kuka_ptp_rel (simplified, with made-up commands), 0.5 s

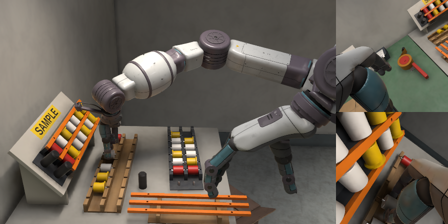R joints 136 20 -115 66 93 -91 131, 913 -146 61, 0 25 -97, 3 -97 -25, 14, tips 21 33 153, 23 80 155, 9 54 86. L joints 91 82 -15 130 88 -99 42, 521 398 334, 0 0 -100, -100 0 0, 119, tips 22 14 152, 30 -130 154, 6 -130 154. Torso joints 348. Base. Camera 654 929 726, 4 -91 -42, -100 -4 0

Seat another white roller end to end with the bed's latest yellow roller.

R: PTP_REL {A1 5.04, A2 12.49, A3 -0.28, A4 18.92, A5 -0.34, A6 0.15, A7 5.17}
R: GRIP(0.2)
R: SET_middle({middle_x 0.1, middle_y 1.3, middle_z -5.0})
L: PTP_REL {A1 -0.26, A2 0.22, A3 0.02, A4 -0.05, A5 0.03, A6 0.30, A7 -0.10}
